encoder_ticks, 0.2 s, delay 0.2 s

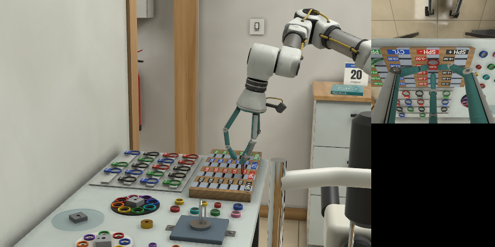R joints 118 42 -109 136 89 -76 29, 489 -90 83, 19 1 -98, 44 89 9, 21, tips 0 -19 199, 16 10 200, -11 6 198. Torso joints 290. Base. Camera 244 1353 542, 26 -93 -24, -96 -27 0
3395,2526,805,3593,3057,1187,2377,21,0,-19,199,16,10,200,-11,6,198,290,0,0,2048

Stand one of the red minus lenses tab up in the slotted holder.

3387,2545,796,3618,3012,1201,2389,6,0,-14,198,11,4,198,-11,6,198,290,0,0,2048
